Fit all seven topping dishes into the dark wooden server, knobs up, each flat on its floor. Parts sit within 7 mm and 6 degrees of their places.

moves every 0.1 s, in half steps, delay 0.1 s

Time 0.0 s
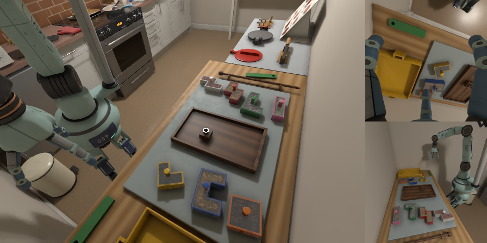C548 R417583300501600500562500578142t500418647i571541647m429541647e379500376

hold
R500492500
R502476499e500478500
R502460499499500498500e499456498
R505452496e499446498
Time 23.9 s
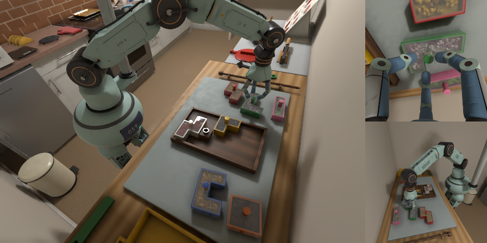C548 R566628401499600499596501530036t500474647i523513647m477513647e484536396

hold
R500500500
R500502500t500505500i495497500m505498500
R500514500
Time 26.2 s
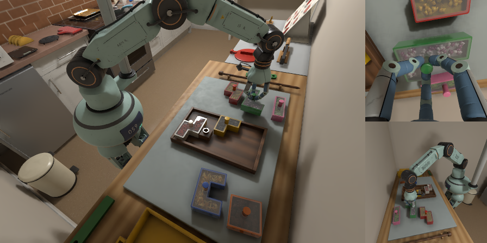C548 R565627400500600500594500534011t500488646i512507647m488507646e484535396

R437420445501450502500
R417438430501434502500
R405460417501422502500
R399480414501418502500
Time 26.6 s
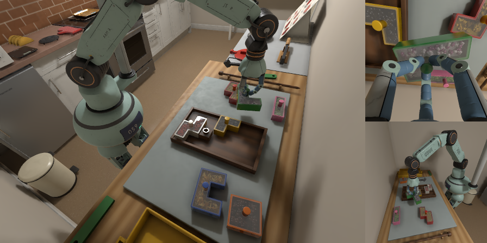C548 R550612387501600500572499569011t500488646i512507647m488507646e472517390

R398492412498416501500
R397498411498414501500
R401500412500418503500
R402500414500420503500
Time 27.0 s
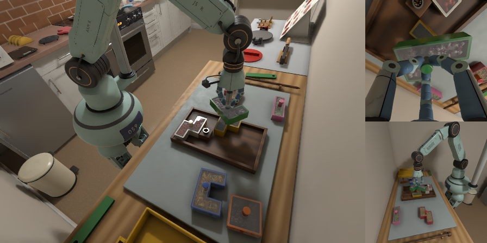C548 R528611367501600500517500599011t500488646i512507647m488507646e457503382

R412500424498426501500
R432508442500442500500
R451518457500458503500
R473534475498474501500
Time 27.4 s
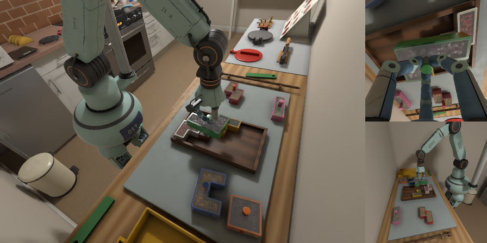C548 R510613352501600501468500595011t500488646i512507647m488507646e446497376

R489548489
R496542498i475488483m525487483
R499528498500500500500
R500510500
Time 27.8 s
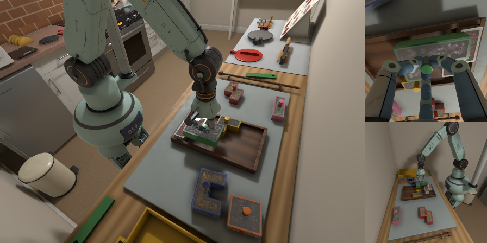C548 R508622350500600500461500592011t500488646i512507647m488507646e448499374

hold
hold
hold
R501500502
R504502502500498500500
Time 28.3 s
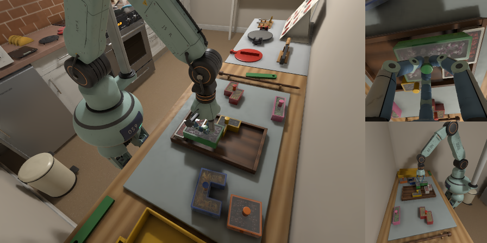C548 R508622350500600500461500592011t500488646i512507647m488507646e449500373

R503504500
R500506500
R500508500
R500510500
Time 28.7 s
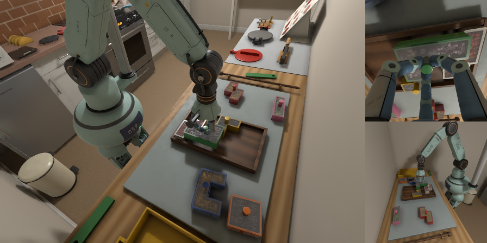C548 R508624350500600500460500592011t500488646i512507647m488507646e450501373

R500508500
R500508500
R500508500
R498508501
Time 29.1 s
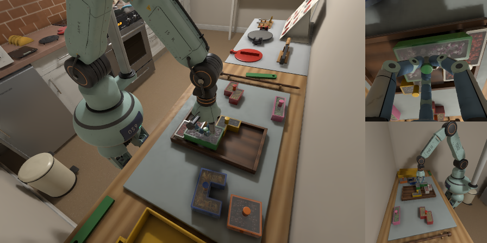C548 R508626350500600500460500592011t500488646i512507647m488507646e451502372

R498508501
R500510500
R500510500
R500508500
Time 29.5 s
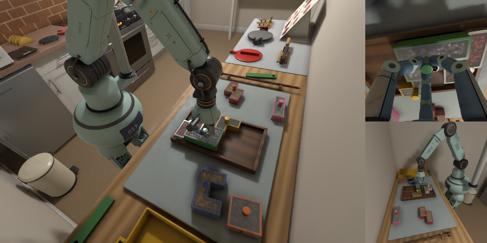C548 R508628350500600500460500592011t500488646i512507647m488507646e453503372

R500508500
R500508500
R500508500
R498508501
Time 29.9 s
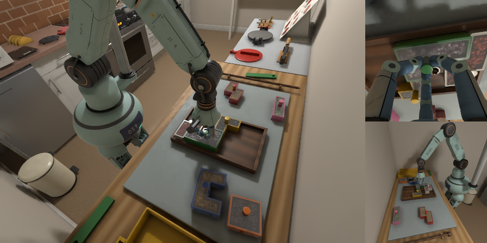C548 R508630350500600500460500592011t500488646i512507647m488507646e454504371

R498508501
R500508500
hold
hold
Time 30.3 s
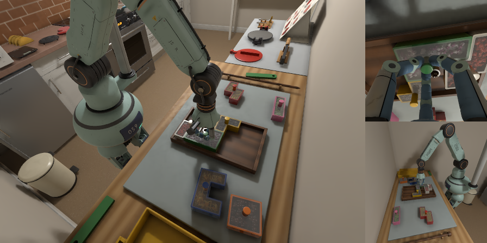C548 R508633350500600500460500592011t500488646i512507647m488507646e455505371

hold
R500502500t500513492i480491488m520491488
R500504500t500505498i493497497m507497497
Rt500499500i501500500m499500500
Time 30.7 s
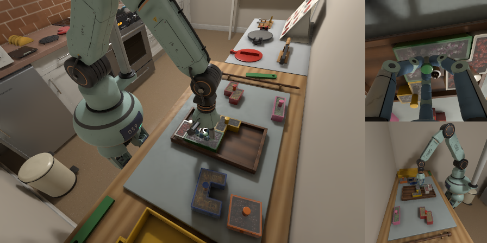C548 R508633350500600500460500592011t500488646i512507647m488507646e455505371

Rt500497500i503501500m497501500
Rt500495500i504502500m496502500
R500500500t500487500i510506500m490506500
R500490500i508505500
R500478500t500493500m494503500
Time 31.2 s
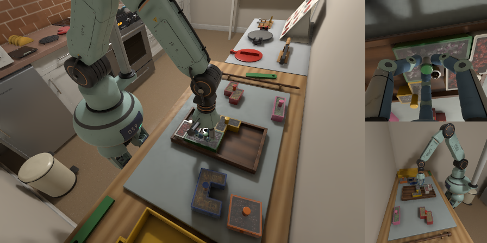C548 R508633350500600500460500592023t500481646i517510647m483510647e455505371

R500468500m498501500
R500468497
R503480488
R509492473500502500500
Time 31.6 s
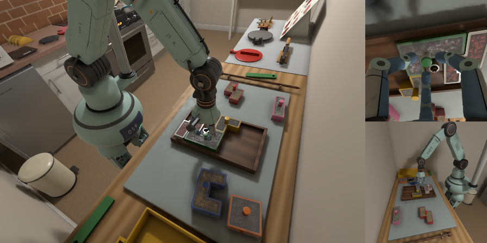C548 R508627350500600500460500592037t500474646i523513647m477513647e452502372

R519500447
R528500422500502500500
R535500396500504500500
R542500378500504500500
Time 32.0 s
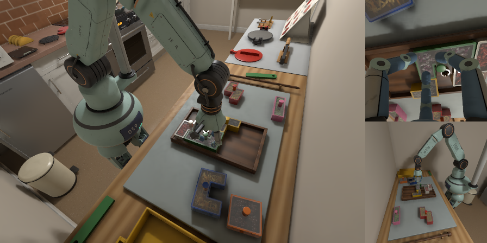C548 R512626339500600500461500592037t500474646i523513647m477513647e454505367

R544502374500504500500
R543502373497504500500
R544500369497506500500
R544500374
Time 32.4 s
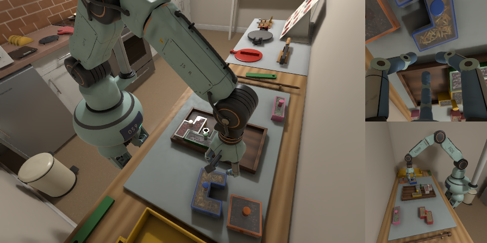C548 R521626311500600501464499593037t500474646i523513647m477513647e460518353

R537502392499504498500
R531504410
R522508437497502500500
R513510462
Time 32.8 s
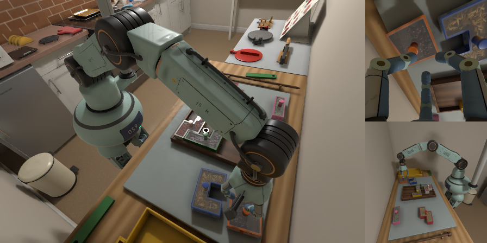C548 R529626287500600501467499594037t500474646i523513647m477513647e466538340

R508506484
hold
hold
hold
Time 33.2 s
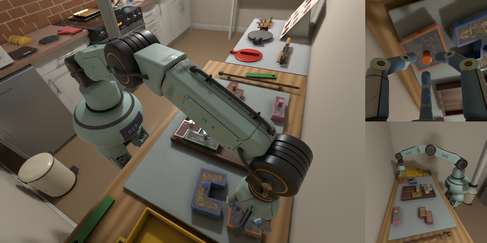C548 R531628282500600500467500595037t500474646i523513647m477513647e467545337

R501514502t500504500i495497500m505497500
R501528502
R501532502t500504501i495497500m505497500
R500528503t500504501i495497500m505497500
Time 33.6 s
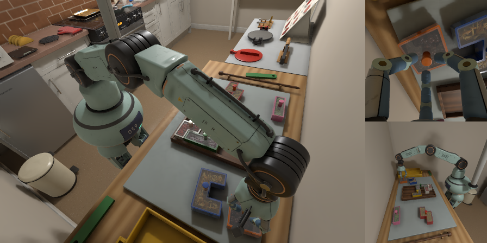C548 R531631282500600500467500595030t500477646i520511647m480511647e468546337

R498520501t500505500i495497500m505497500
R500510500t500506500i495497500m505497500
Rt500506500i495497500m505497500
Rt500506500i494497500m505497500
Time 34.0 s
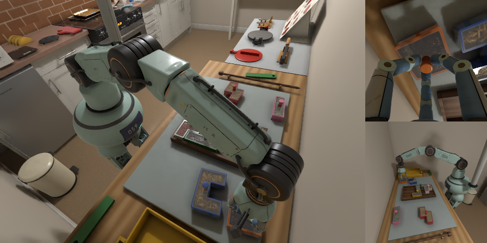C548 R531635283500600500467500595018t500482647i514508647m486508647e468548337

Rt500506499i499500499m501500499
Rt500507496i490494494m510495494
Rt500514492i481489487m519489487
Rt500519489i474485482m526485482
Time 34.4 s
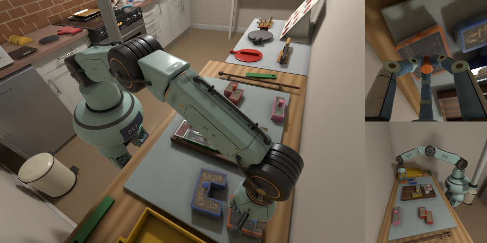C548 R531635283500600500467500595012t500486647i512507647m488507647e468548337

Rm525486483
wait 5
R499496498
hold
R500498500
hold
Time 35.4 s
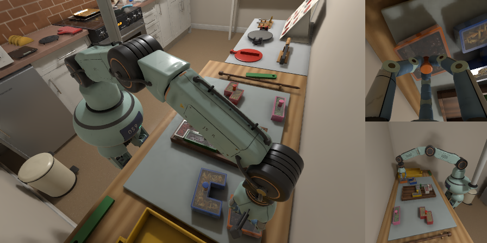C548 R531635282500600500467500595011t500487646i512506647m488507646e468548337

R500492500
R500480500
R499464508500502500500
R499444521
R501442543500504500500
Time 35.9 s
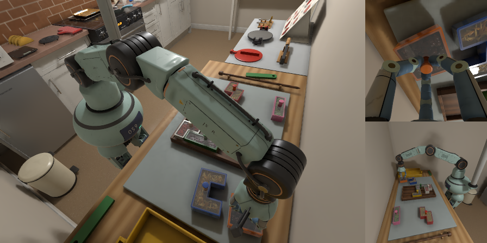C548 R531631283500600500468500595011t500487646i512506647m488507646e467545338

R501458573500506500500
R501478601501510502500
R501490621501512502500
R501496634500512500500
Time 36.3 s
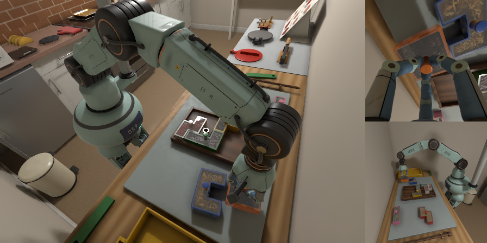C548 R531622298500600500473500596011t500487646i512506647m488507646e466530347

R502498638500512500500t500518489i475487483
R502498628503512500500
R501498608503510500500
R502498580501508502500
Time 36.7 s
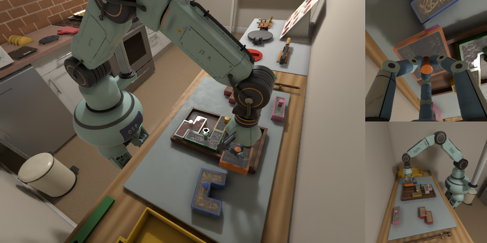C548 R532622327500600500482500598011t500487646i512507647m488507646e464517362

R501498550500506500500
R501498527
hold
hold
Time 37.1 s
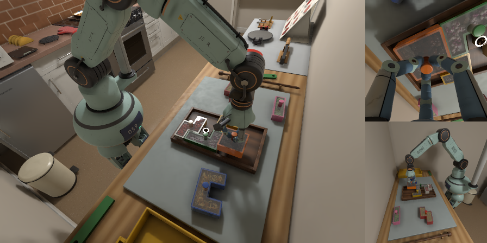C548 R532622340500600499486501599011t500487646i512507647m488507646e463513368

hold
hold
hold
R500500500
hold
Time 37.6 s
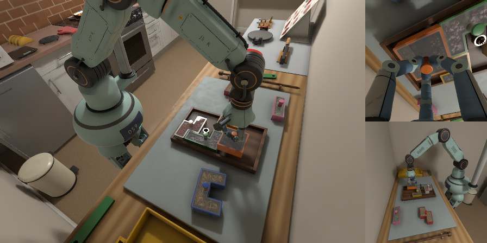C548 R532622340500600500486500599011t500487646i512507647m488507646e464513368

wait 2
R500500500
R500504500503500500500
R500506500
R500508500
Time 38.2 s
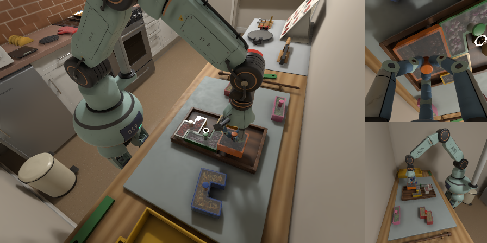C548 R532623340500600501486499599011t500487646i512507647m488507646e464514367

R500508500
R500508500
R500508500
R498510501
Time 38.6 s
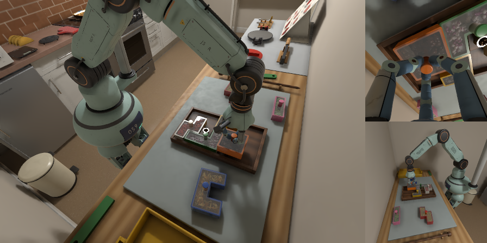C548 R532625340500600501486499599011t500487646i512507647m488507646e465515367

R498510501
R500510500
R500510500t500517490m525488483
R500510500
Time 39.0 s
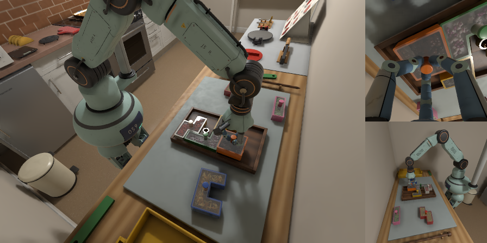C548 R532628340500600501486499599011t500487646i512507647m488507646e466516367

R500508500
R500508500
R500510500
R500510500
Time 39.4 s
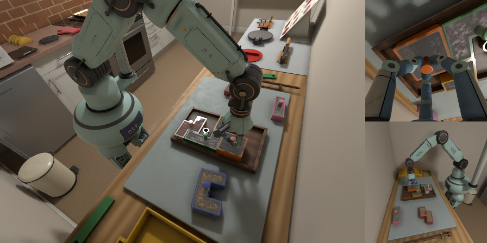C548 R532630340500600501486499599011t500487646i512507647m488507646e466517366

R500508500
R498508501
R498508501
hold
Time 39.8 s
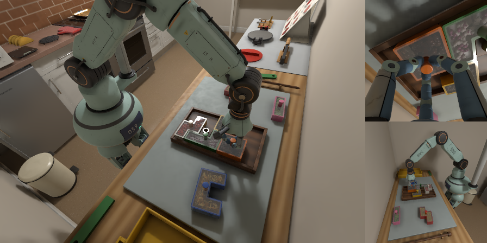C548 R532632340500600501486499599011t500487646i512507647m488507646e467518366

Ri474488482
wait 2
R500502500t500509496i486493493m513493493
Rt500499500i500499500m501500500
R500502500t500498500i502501500m498501500
Rt500496500i503502500m497502500
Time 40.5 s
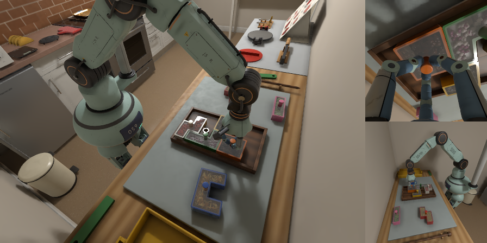C548 R532633340500600501486499599012t500486646i512507647m488507647e468518366

Rt500490500i509506500m491505500
R500500500t500488500i510506500m490506500
R500490500t500492500i507504500m493504500
R499476498t500497500
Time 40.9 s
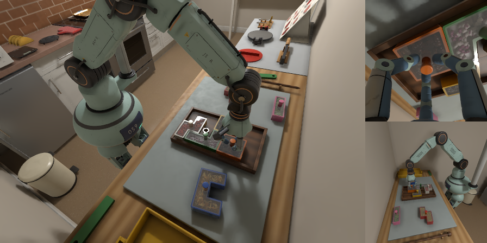C548 R532633340500600501486499599030t500477646i520512647m480511647e468519366

R498458497
R494450492
R483462475
R470482455
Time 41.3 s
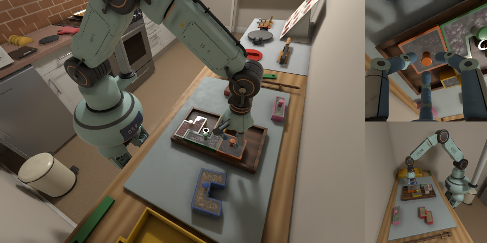C548 R531625340500600501486499599037t500474647i523513647m477513647e464515367

R453494433
R437498413
R429498400
R426500396498502501500
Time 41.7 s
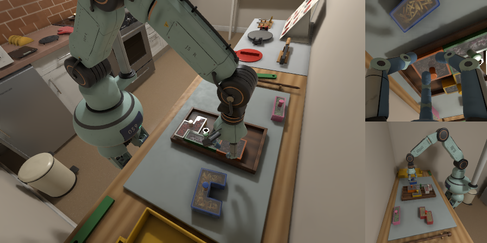C548 R522623326500600501486499599037t500474647i523513647m477513647e459512361

R432510406
R445520426
R462522448
R478520469
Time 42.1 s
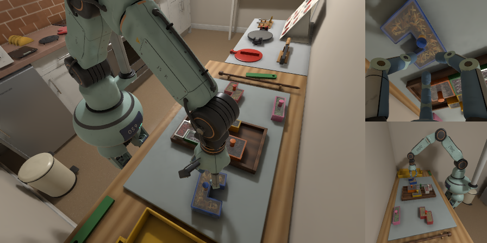C548 R507625305500600501487499599037t500474647i523513647m477513647e453513351

R492514486
hold
hold
hold
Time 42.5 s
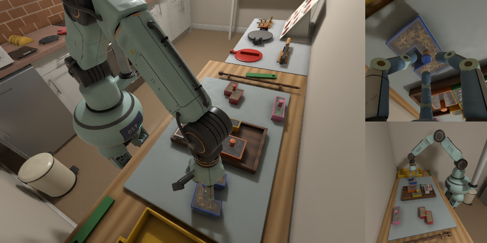C548 R504628301500600501487499599037t500474646i523513647m477513647e453514349

R500514500t500505500i495497500m505497500
R500528500
R500532500t500505500i495497500
R500530500t500505500i495497500m505497500
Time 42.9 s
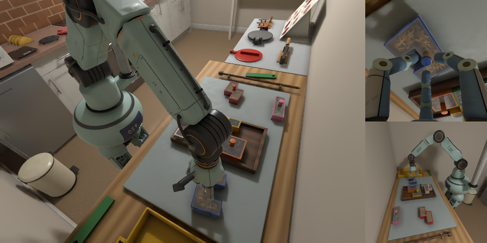C548 R504631301500600500487500599030t500477647i520512647m480511647e454516348

R500520500t500505500i495497500m505497500
R500510500t500505500i495497500m505497500
Rt500505500i495497499m505497499
Rt500505500i494497499m505497500
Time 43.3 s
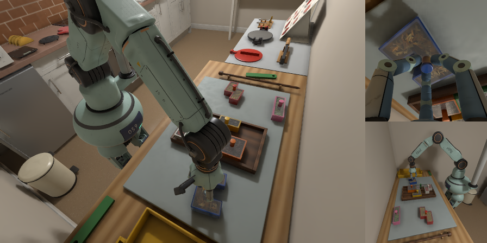C548 R504635301500600500487500599017t500483647i514508647m486508647e455518347

Rt500505500i499499499m501500499
Rt500504498i493496497m506497497
R500502500t500511493i484491490m516491490
Rt500517490i476486484m524486484
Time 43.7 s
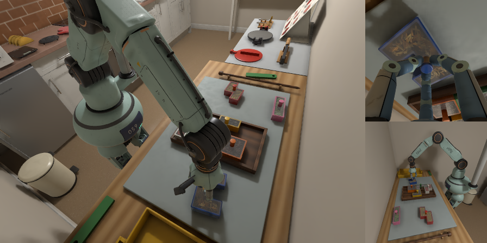C548 R504635301500600500487500599013t500486647i513507647m487508647e455518347

Rt500518489i475486482m524486483
Rt500517490i476486483
R500498500i476487483m524488484
R500486500
R500472503500502500500
R501448512499508498500
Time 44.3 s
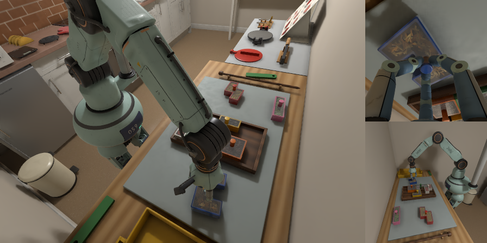C548 R504635301500600500487499599011t500487646i512507646m488507646e455518347

R504426528499516498500
R502418554500532500500
R502428577501548502500
R506448602501562502500
